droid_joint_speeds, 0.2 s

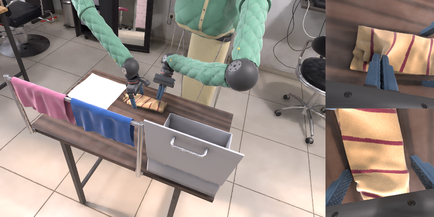R joints 81 32 -121 111 74 -49 -27, 589 -33 777, -8 21 -97, 94 34 0, 102. L joints 75 24 -127 127 20 -98 137, 521 55 804, 64 19 -74, 28 -96 0, 2. Torso joints 781. Camera 1330 587 1653, -62 -38 -69, -60 80 10

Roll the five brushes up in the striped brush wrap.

[-0.01, 0.00, 0.01, -0.01, 0.00, 0.00, 0.00, 0.07, 0.00, 0.00, 0.00, 0.00, 0.00, 0.00, 0.00, 0.95, -0.001]
